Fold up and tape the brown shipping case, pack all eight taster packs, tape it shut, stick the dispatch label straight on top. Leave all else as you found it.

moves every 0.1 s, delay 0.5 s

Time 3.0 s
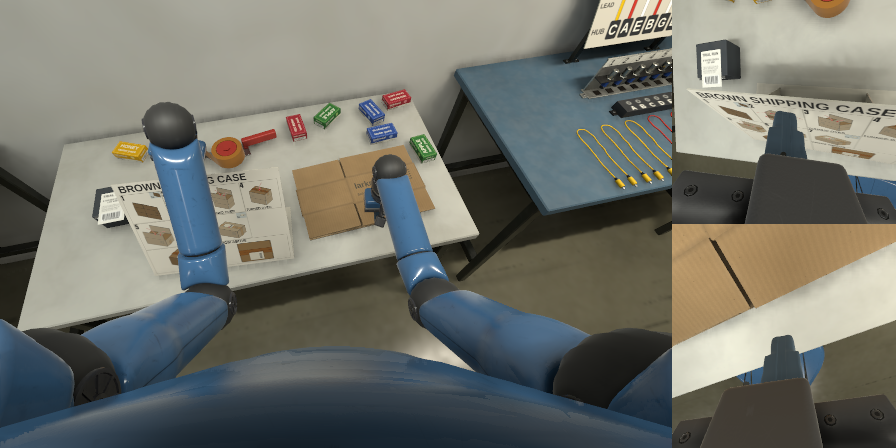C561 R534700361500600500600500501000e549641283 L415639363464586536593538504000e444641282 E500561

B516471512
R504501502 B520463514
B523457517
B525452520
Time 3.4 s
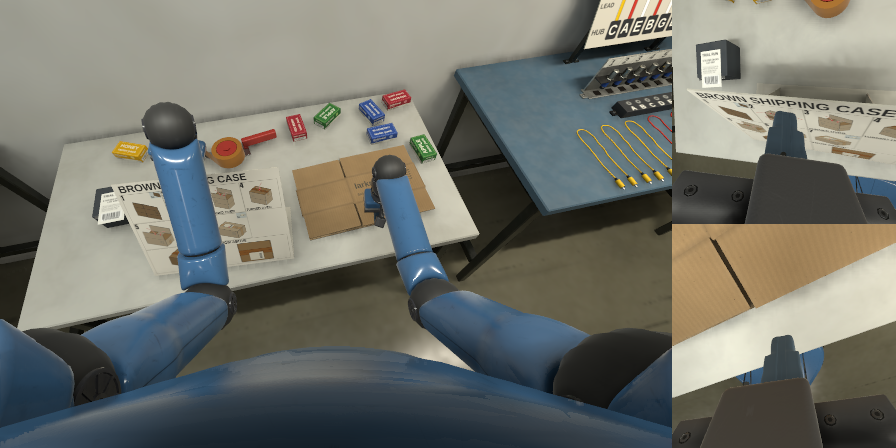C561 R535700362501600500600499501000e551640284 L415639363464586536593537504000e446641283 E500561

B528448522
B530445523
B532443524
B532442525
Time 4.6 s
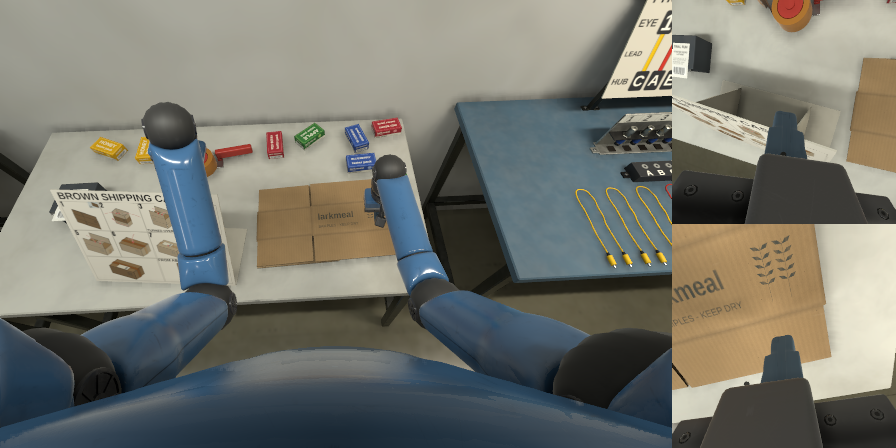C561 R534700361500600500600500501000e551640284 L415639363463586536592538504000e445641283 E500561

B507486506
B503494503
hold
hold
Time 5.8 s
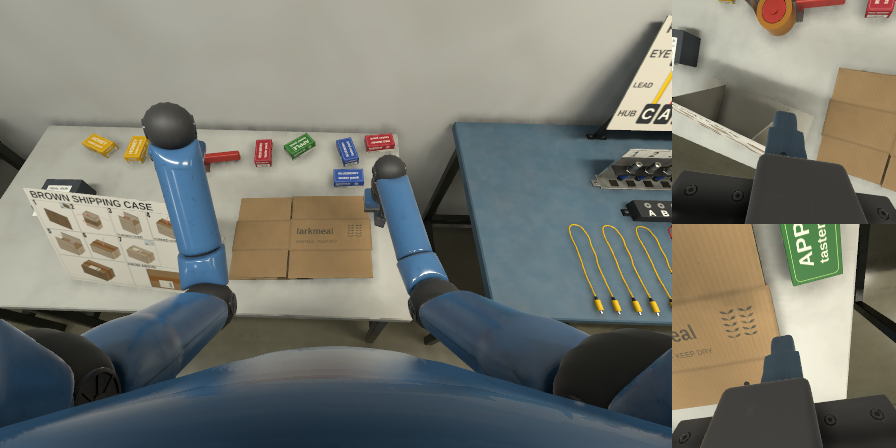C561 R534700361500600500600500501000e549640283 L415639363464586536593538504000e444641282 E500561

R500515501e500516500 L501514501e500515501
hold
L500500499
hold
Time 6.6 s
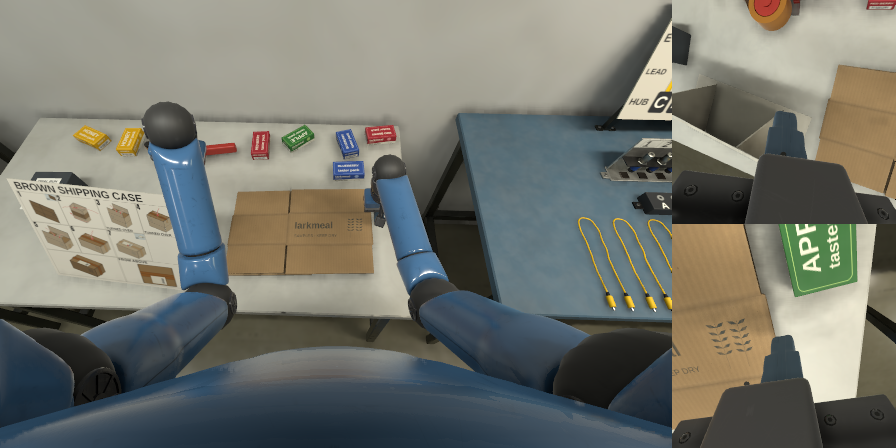C561 R534700361500600500600500501000e549640283 L415638363464586536593538504000e444641282 E500561

L495533524493498498500
L494540528492498497500
L495542526493498497500
L498545514493498497500
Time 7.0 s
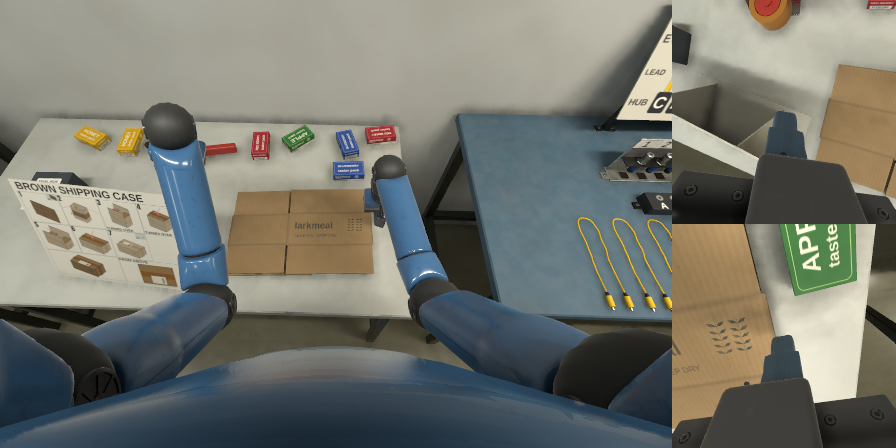C561 R534700362500600500600500501000e549640283 L415639363464586536593538504000e444641282 E500561

L502547500493498497500
L505547489493498497500
L507547482493498497500
L507547479492499497500
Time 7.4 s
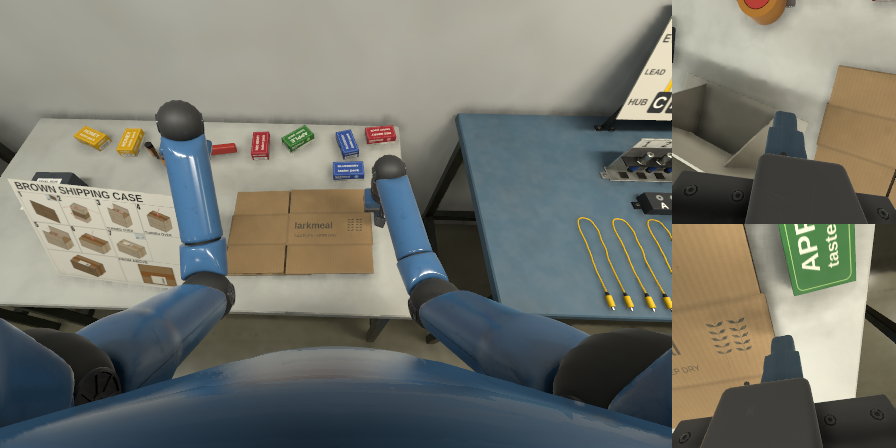C561 R534700361500600500600500501000e549640283 L413653373466590526594535502000e443638289 E500561

L506546479492499497500
L507546478493498497500
L506543480493498497500
L504526488
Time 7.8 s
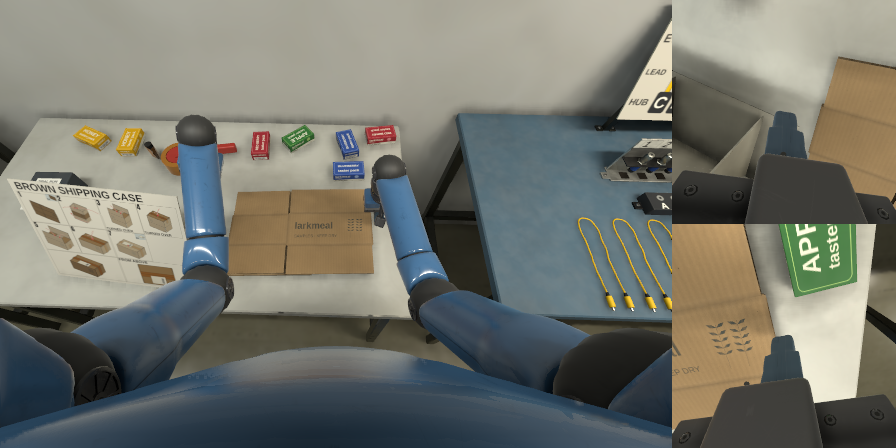C561 R534700361500600500600500501000e549640283 L414675372469594514595531502000e443639286 E500561

L501507496
L501499499500500500500
hold
R501502500 L499501501
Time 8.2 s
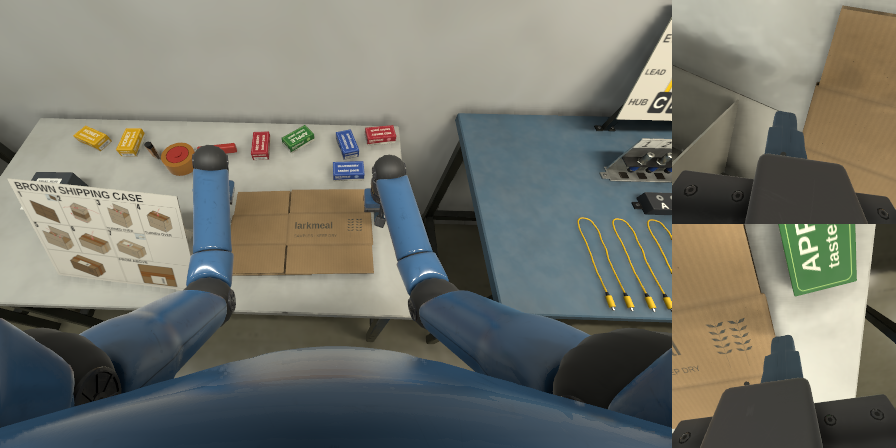C561 R534700361500600500600500501000e549640283 L417696363473596502596527501000e444641282 E500561

R503513500 L498513501
R505525500 L497524500
R503525500 L498524500
R499518500 L500518500
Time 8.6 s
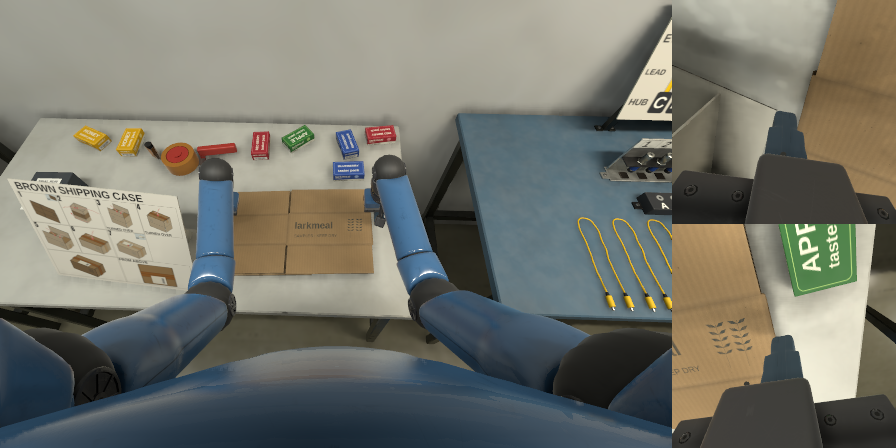C561 R534700361500600500600500501000e549640283 L418700361474597500597526501000e444641282 E500561

R497511500 L502512499
R496506499 L504507499
R495502499 L506502499
R494499500 L507500500
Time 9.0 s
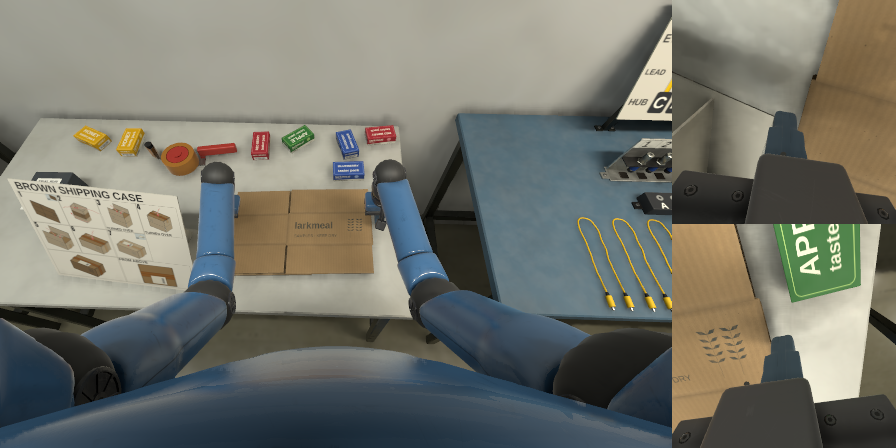C561 R536709361500600500600500501000e550640283 L417708361474597500597526501000e443641283 E500561

R496492500 L505500500
R497485500 L504500500
R498479500500500501500 L506500500500500498500
R498474500 L509500500500500496500
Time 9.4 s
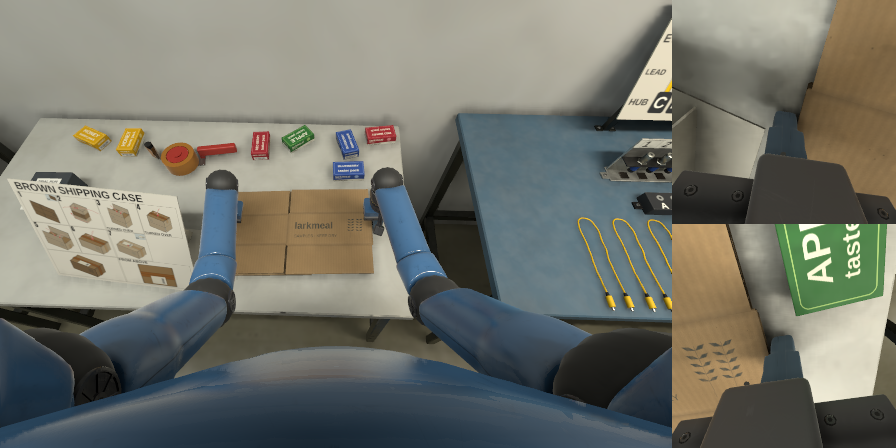C561 R534712361500600500600500501000e549640284 L418712361474597500597526501000e444641283 E500561

R497470500503500501500 L512501500500500493500
R497467500507500501500 L516501500500500490500
R496467500509500501500 L521501499500500487500
R496468501509500501500 L526501499500501485500
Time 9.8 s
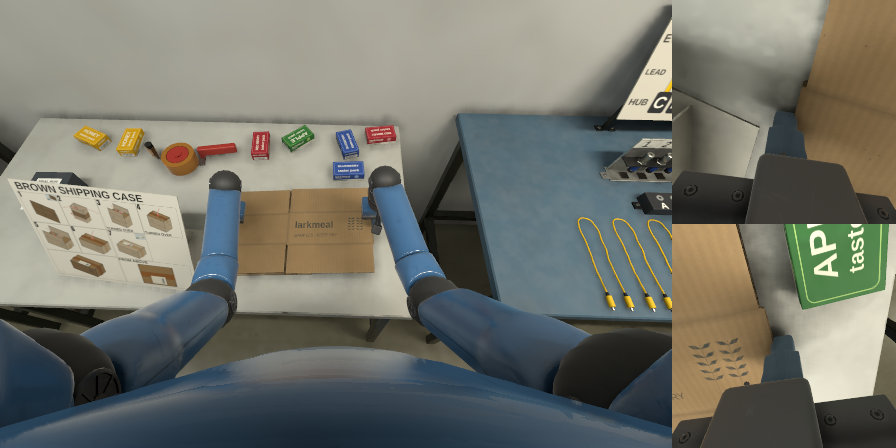C561 R533708361501600500600499501000e549640283 L419712361473596500596527501000e444641283 E500561

R495469501509499497500 L531501499499501483500
R499470501509499491500 L530501500499500481500
R501473501509499486500 L531499500500500479500
R501476501509499482500 L534498500500500478500
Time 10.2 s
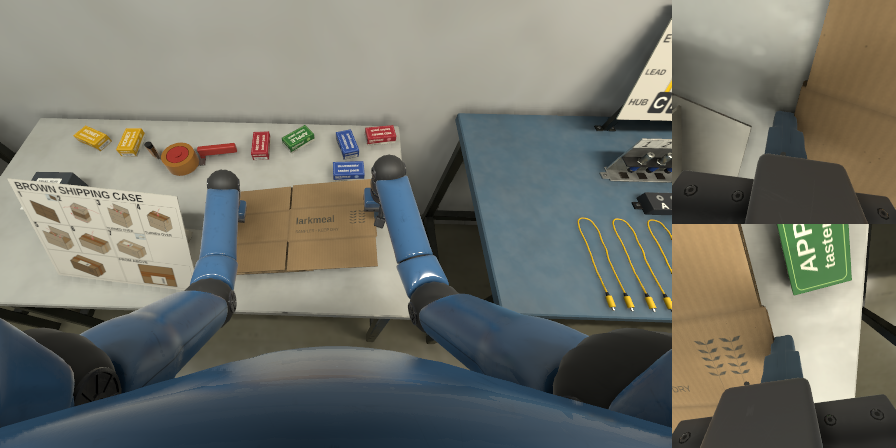C561 R535694362502600507600498500000e550642279 L422712361482598500598518501000e443641283 E500561

R501479501509498481500 L537498500500500479500
R501482501509497481500 L540498500500501480500
R502487500507497481500 L543498501500501480500
R502492501505498481500 L545498501500501479500
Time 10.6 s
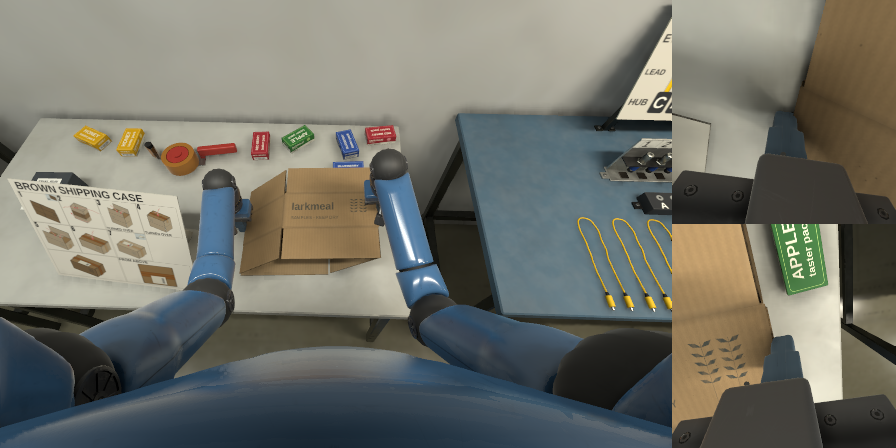C561 R535681362511597521599488501000e548644275 L433712361507600500600493501000e442640283 E500561

R502498501502498481500 L544498501500501480500
R501503500500499483500 L537496501501500484500
R497507500499500491500 L509485501503500495500
R491509500499500498500 L480472500506500507500
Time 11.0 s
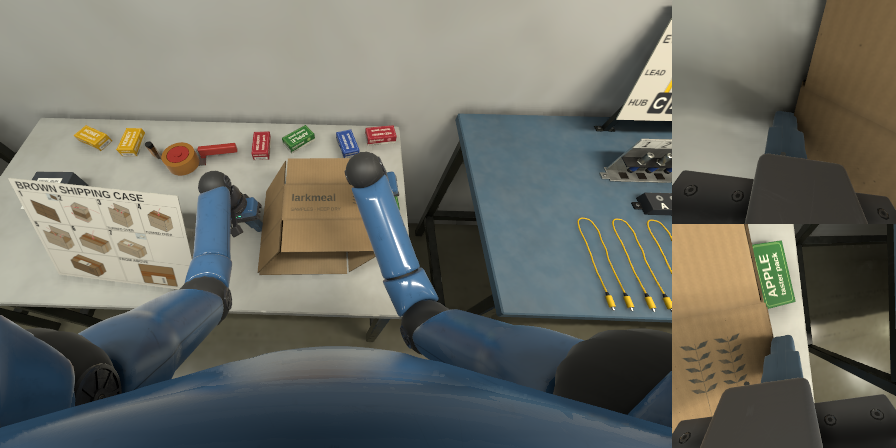C561 R536670363538586534591459500000e544644273 L448712361535594500594465501000e442640285 E500561

R482511500 L465464501507499513500
R473513500 L462464500506497515500
R468518500 L463463502505493515500
R467518502 L465463503505491515500
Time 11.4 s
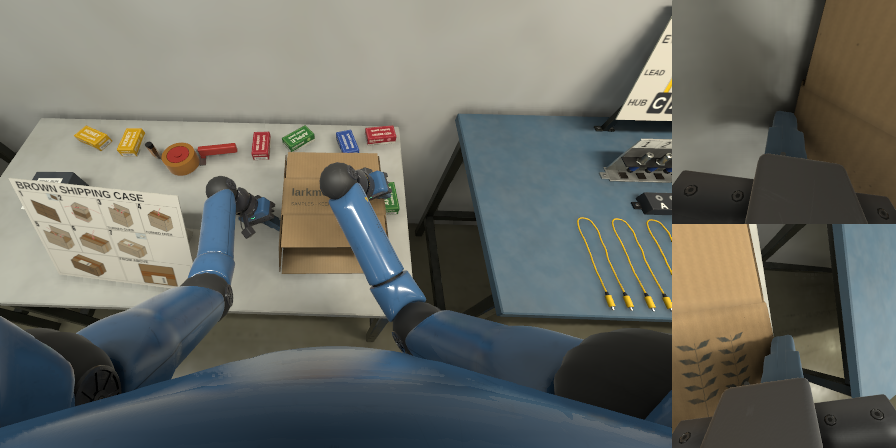C561 R537666363559571538577436500000e540643274 L462710362555584501584445501000e443640284 E500561

R470519502 L470463503505489513500
R475521502 L477464502505486510500
R482519501 L484467503506485506500
R490514501 L491472503507485502510
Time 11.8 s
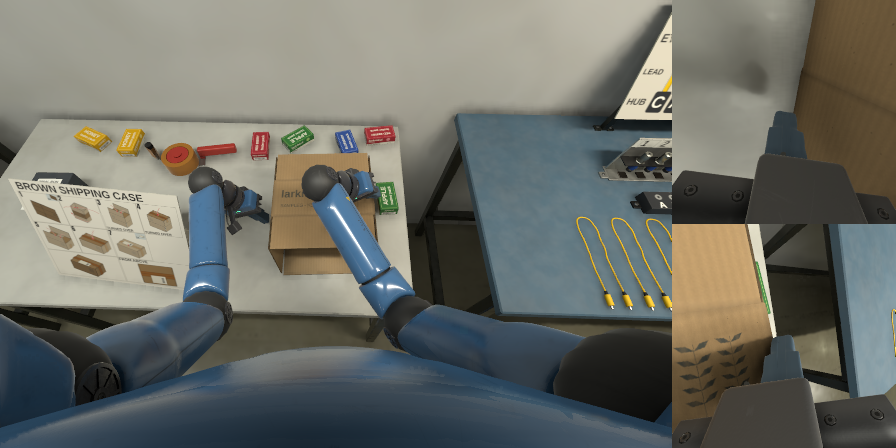C561 R527668363560570538576435500000e534641277 L447694361536592512593463499000e442644276 E500561

R505501500 L498477502507486498509
R521489499 L503481501508488494516
R534485499 L509485500509492491500
R542485500 L514490500509495489514
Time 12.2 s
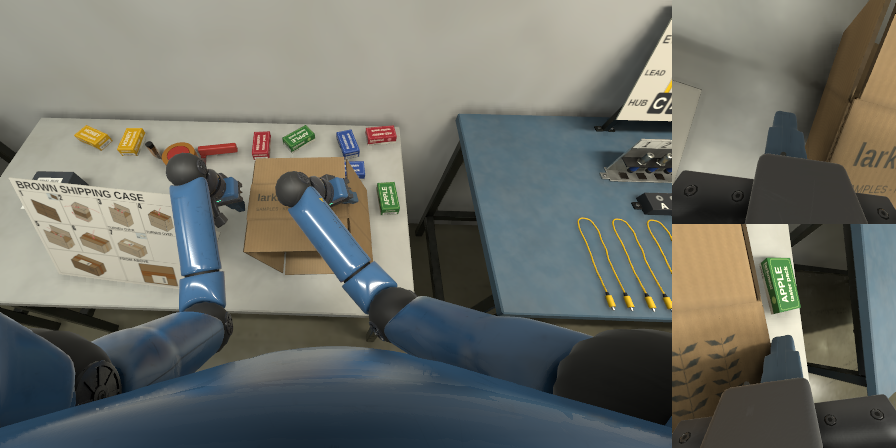C561 R513674363560571538577436500000e529638279 L436677362516595526597479515000e443645272 E500561

R545489500 L518495502510498487500
R542495500500500502500 L519498502510500486515
R529501500500500517500 L520500500510501485500
R514505499499501532500 L519502500510501484508
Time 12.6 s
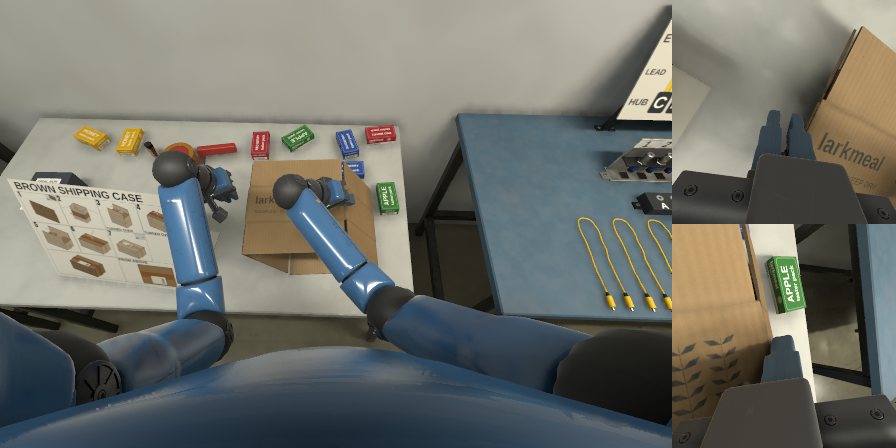C561 R517673363559571538577436501000e532640277 L435668362515591540591471531010e444646267 E500561

R505505499499500539500 L517505500509500484500
R500504499500500540500 L515506500509499484508
R499502497499499539500 L513506499509497484500
R499501495497498537510 L511507499507496483508
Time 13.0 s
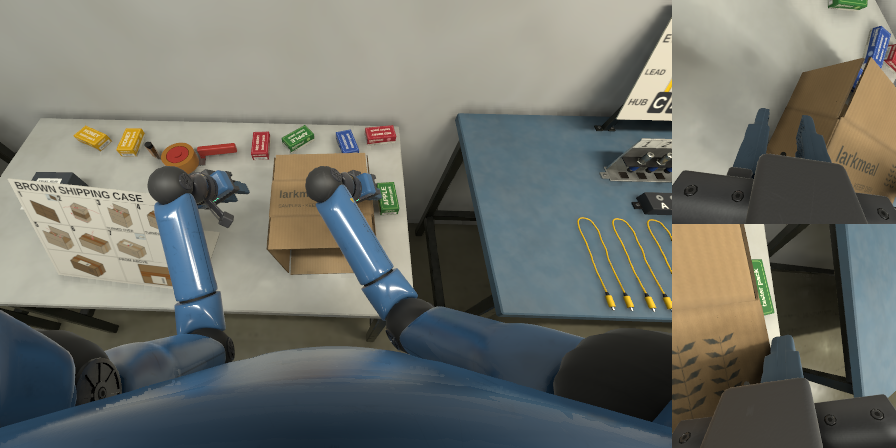C561 R536669363550578538584446501000e542644272 L444666363534577554580446526031e445648259 E500561

R501502496497497534508 L509509499506496483500
R502503498497497531518 L507510499506496483500
R503505499497497529500 L507510499505496482500
R503506500497497529519 L508510499504497482500
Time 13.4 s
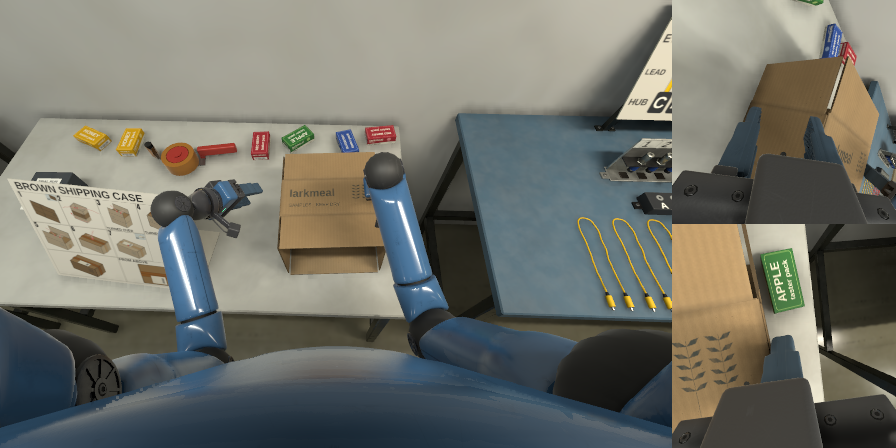C561 R536670363504593537600496501000e552646268 L450668363548561563566427520047e447649250 E500561

R502506500497497529500 L509510498503498483500
R501507500497497529535 L509510498503499484500
R500508499497497529500 L509508498504501485500
R498508499497496529522 L509507497504502487500
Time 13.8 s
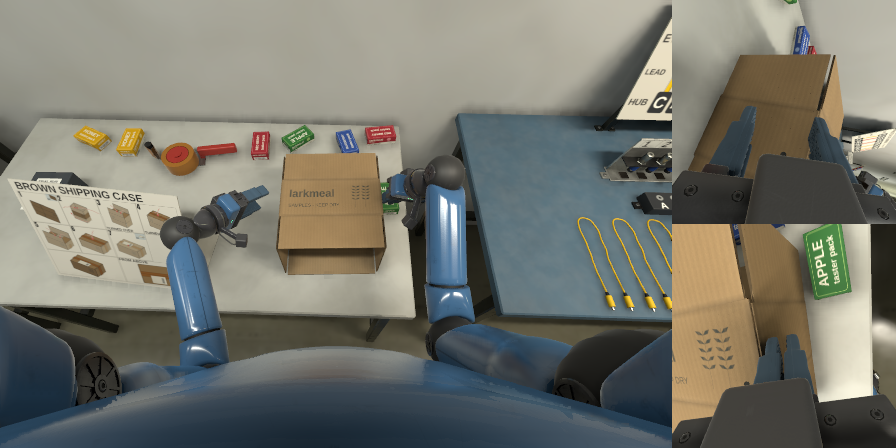C561 R537672361456584532589545504010e559647267 L454672362558540571543411516055e448650245 E500561

R496508499497497528500 L509506497504503489500
R494507499497497528503 L510505497505504492500
R494505498497497526500 L510503497505504495500
R493504498497498522500 L510502496504505496500
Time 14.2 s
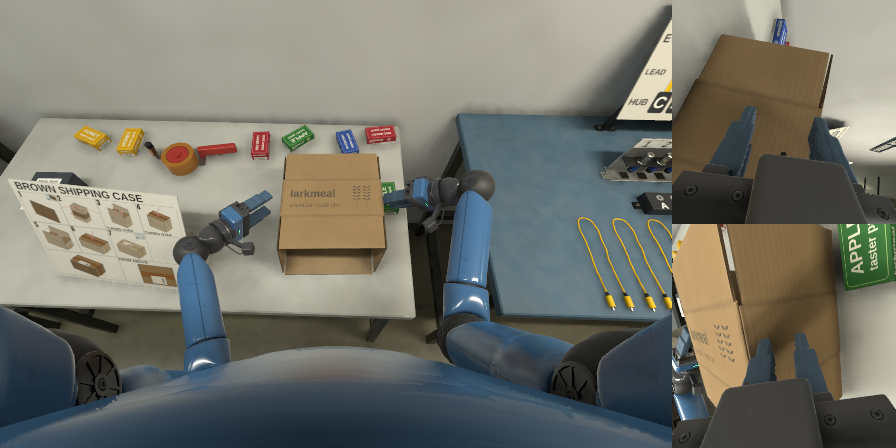C561 R538675361419553524556583504041e564646270 L458676361565518574515402510055e448650245 E500561

R493503499498498517500 L509501497503504497500
R492502499499499508500 L509501498
R492502499 L508501499
L506500499
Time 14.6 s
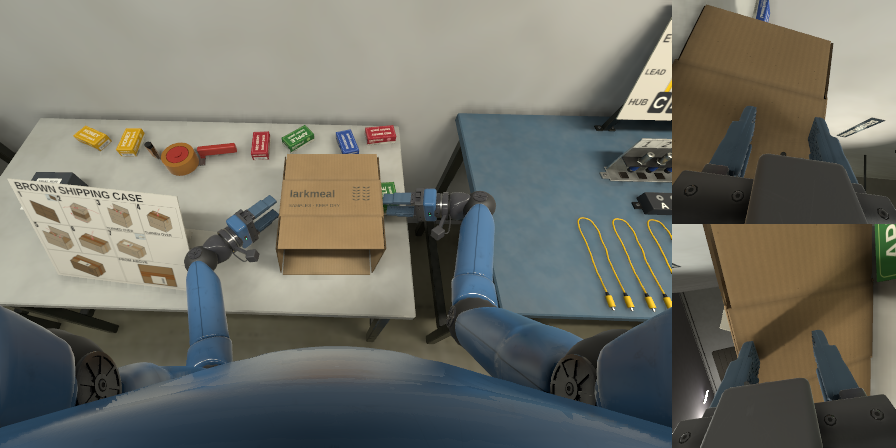C561 R536678361404519519520598502055e569642279 L462679360569505572503400504055e448650247 E500561

hold
hold
L506500500500502500500
hold
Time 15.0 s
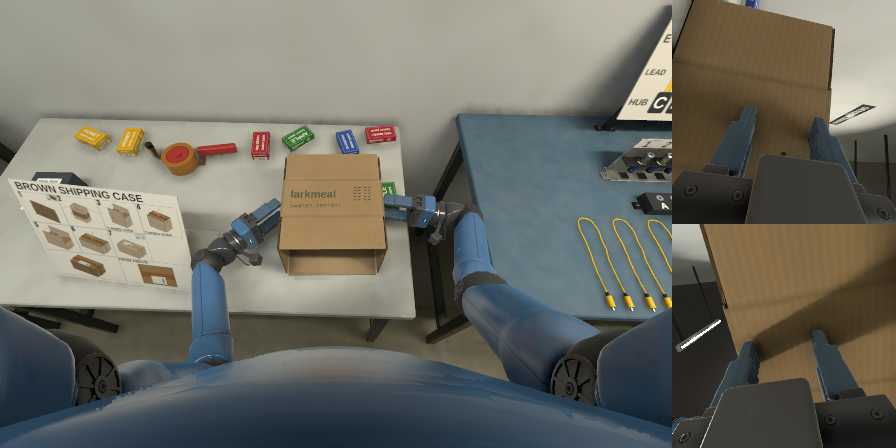C561 R535679361402499517499600501055e571638285 L465679359572500570500400500055e447650248 E500561

hold
R493491500496499499500 L506490500497501499500
R494480501493499499500 L506479501493501499500
R494477501488500500500 L506476502488502500500
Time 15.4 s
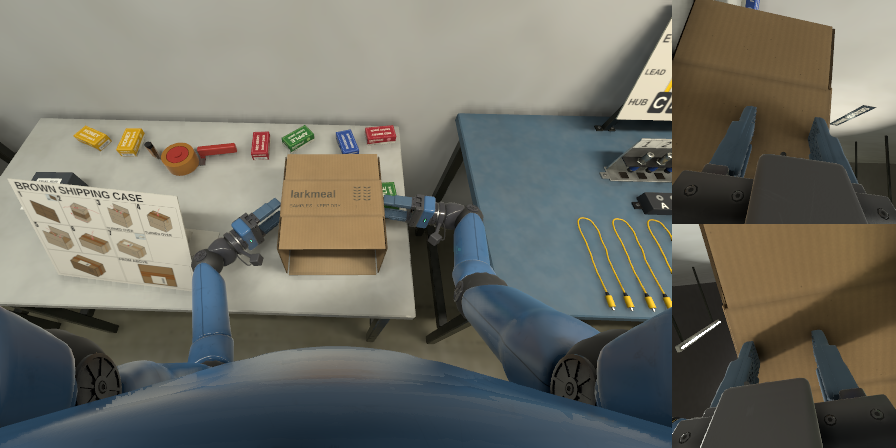C561 R535679361401499517500600501055e571638285 L465679359572500570500400500055e447650248 E500561

R494480501483500500500 L506478503483501500500
R496482502481500499500 L505480503481500499500
R500484502480500499500 L503482502481500499500
R502486500480500500500 L503484501481500500500
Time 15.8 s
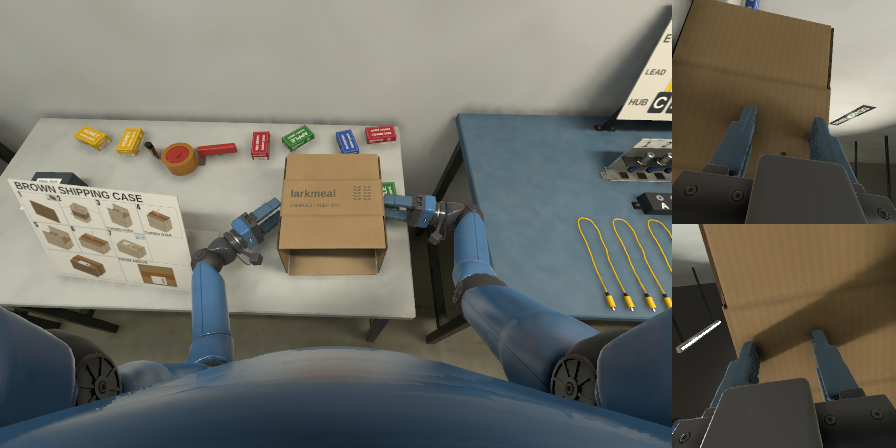C561 R535676361401500517500600497055e570640282 L465676359572502570500400503055e448650246 E500561

R502488499481500500500 L503486500481500500500
R502490497481500500500 L503489498481500499500
R503491496481500500500 L504491497481500499500
R503494496482500500500 L504493497481500500500
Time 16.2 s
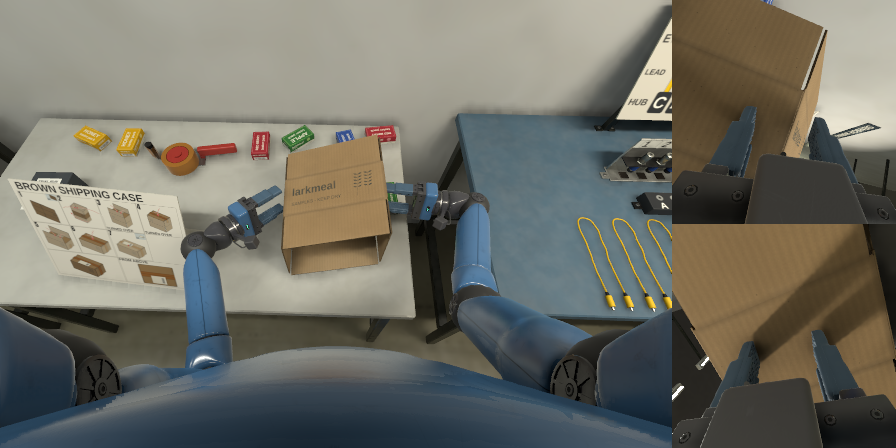C561 R534667362401505516500596472055e568642279 L467667361572519566500404528055e448650246 E500561

R503497496482499500500 L504495496481500500500
R503499495481499500500 L504498495481500500500
R503501495481500499500 L505501495481500499500
R503503494482500499500 L504503495482500499500
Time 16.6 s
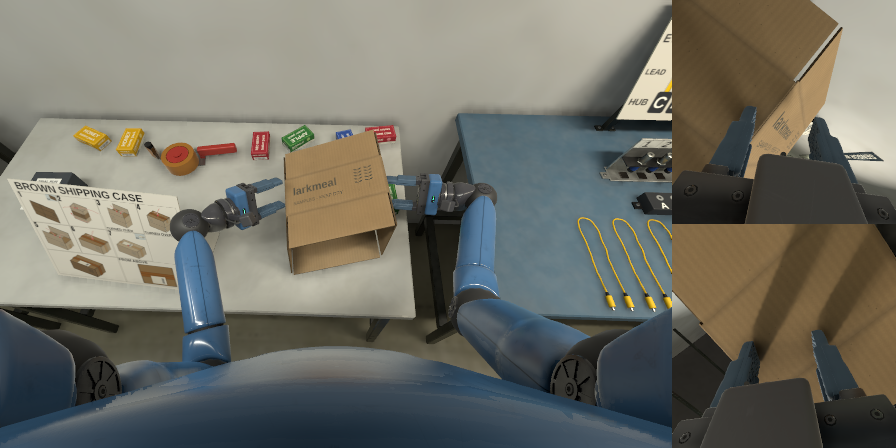C561 R535662361401509514500583445055e568642278 L468661360572538558499417555055e447649251 E500561

R503505493482500500500 L504505495482500500500
R503508494481500500500 L504507494481500500500
R503511494481499500500 L504509494481500499500
R503513495481499500500 L503512495481500499500
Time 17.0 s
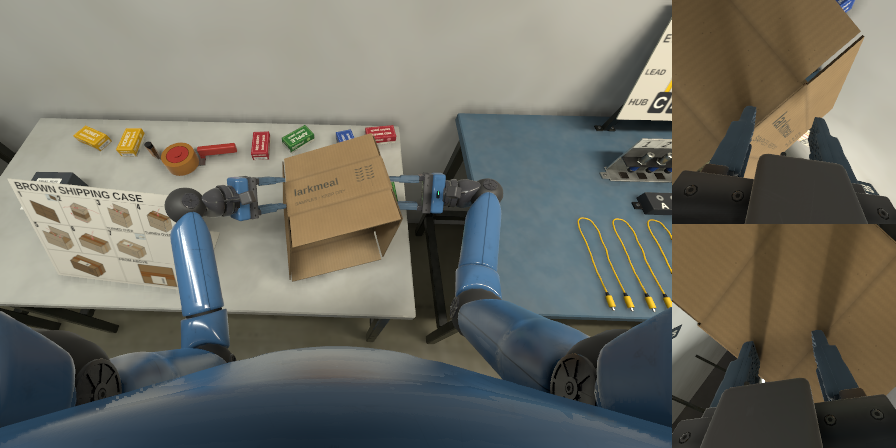C561 R537661359401513510500564423055e569642278 L470660358572553544500436577055e446648258 E500561

R503514495482500500500 L502515496481500500500
R502516496482500499500 L502517496481500500500
R501518496482500499500 L501517497482501500500
R500517497487500500500 L500516498487501500500
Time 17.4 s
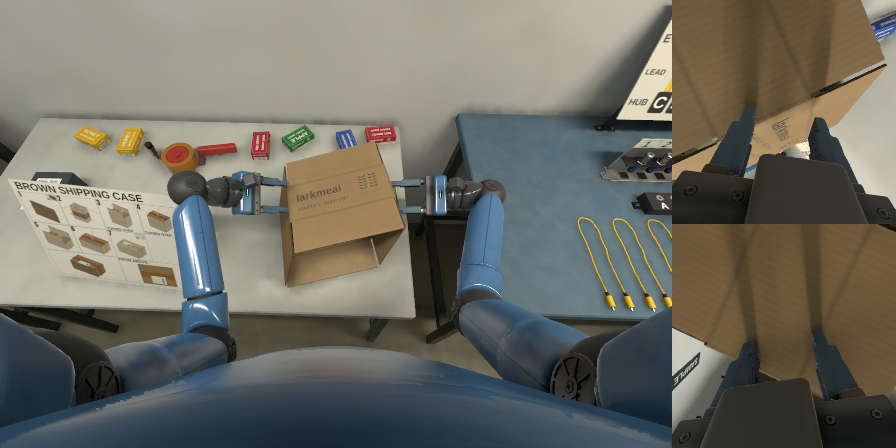C561 R538664357401516506500539408055e570642279 L472663356572563527499461592055e445647265 E500561

R500515499493500500500 L500514498493500500500
R500512499497500499500 L500512499497499500500
R500508499 L500509500
R500504500 L500505499
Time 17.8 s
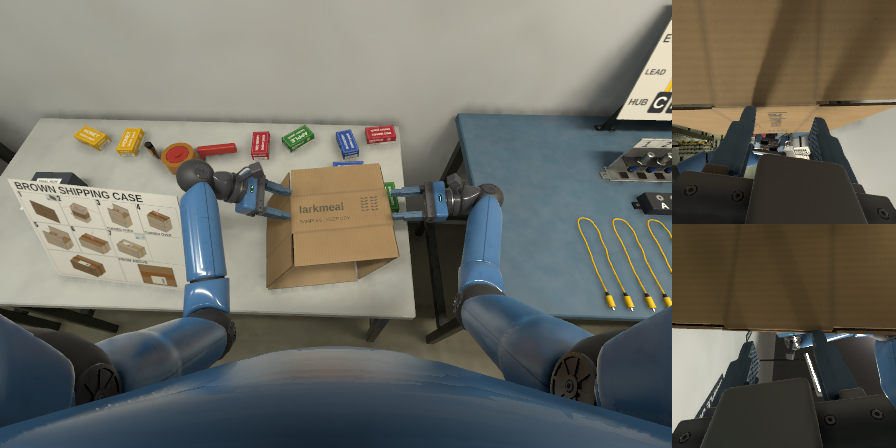C561 R539671355401517501501510401055e571640282 L473670354573568508499490599055e444645273 E500561

R500501500500500500500
hold
hold
L492501501507508505492
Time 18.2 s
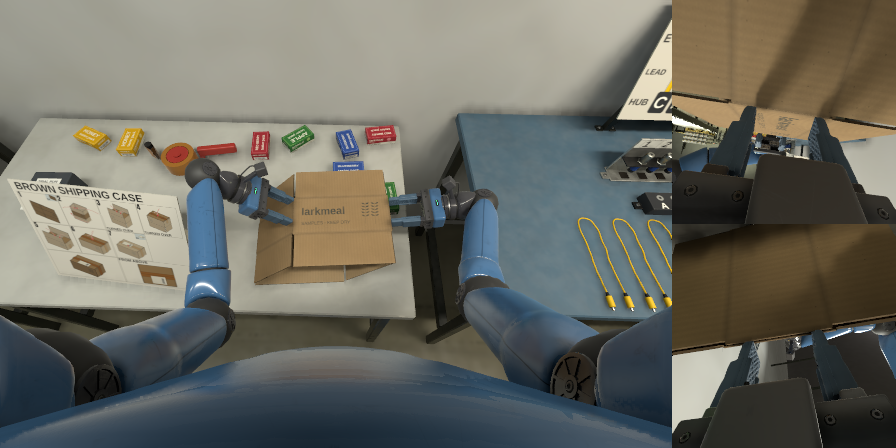C561 R539677354401517499501500400055e572639284 L473676354573568501499500600055e444644275 E500561

L484502502514516509485
L481503502516518511500
L481504503516518511477
L481503503516518511500
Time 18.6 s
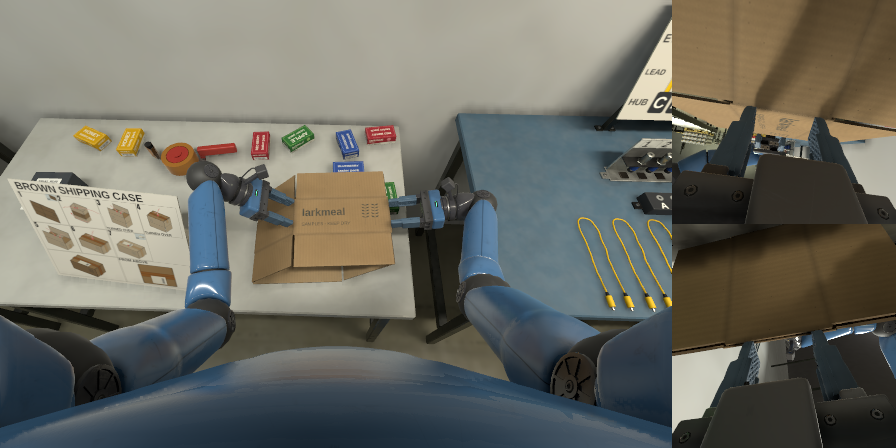C561 R539678354401517499501500400055e572639284 L473677353573568501499500600055e444644274 E500561

L482503503516518511491
L483505502515518511500
L483508502514518511494
L481513501511520512500
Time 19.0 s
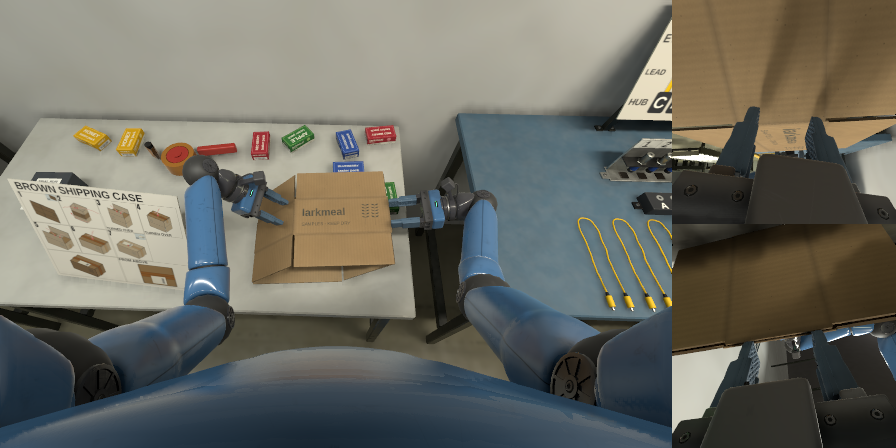C561 R539677354401517499501500400055e572639284 L465678354562579500526479594034e443643276 E500561

L479518499506522513495
L480521498504522513500
L480522498504522513495
L480523498505523514500
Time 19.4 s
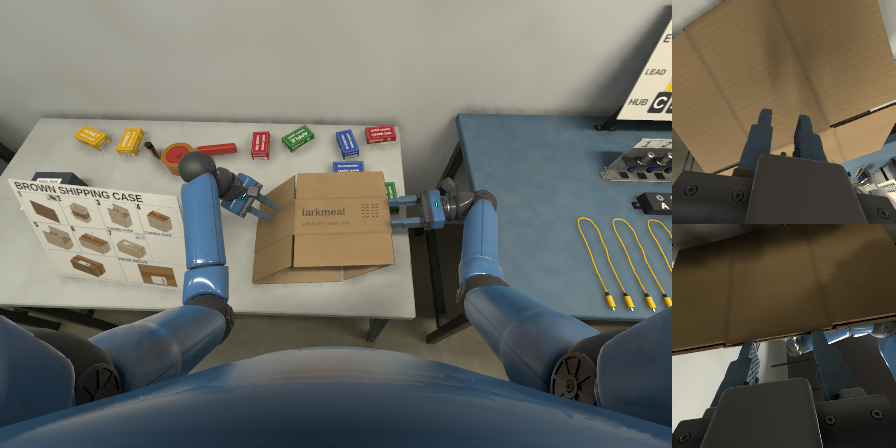C561 R539677354401517499501500400055e572639284 L457681356548587505555465576019e443644276 E500561

L480523499505523514500
R502500500 L481523499504522513500
R504501500 L482523499504521513492
R504504500 L486528499504518511500
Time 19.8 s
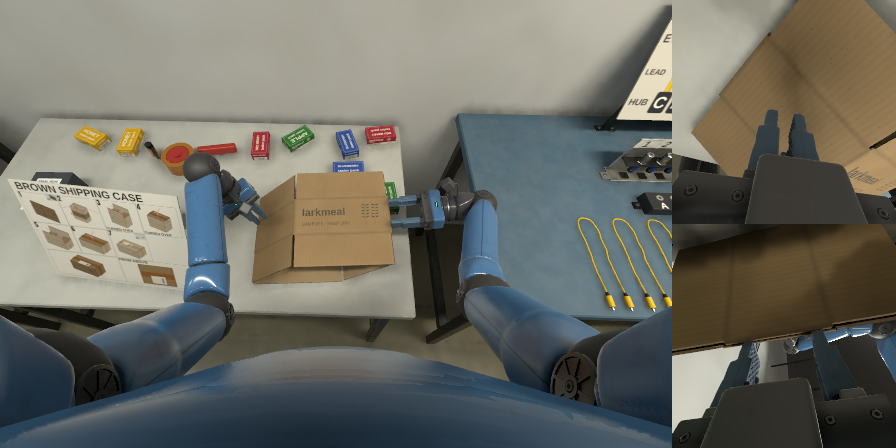C561 R539677354401517499501500400055e572639284 L447691355528596498586476545008e443643277 E500561

R503507500 L492531500503514508500
R501507500 L499526501502507504500
R500505500 L504517500
R499502500 L507507500500500501500
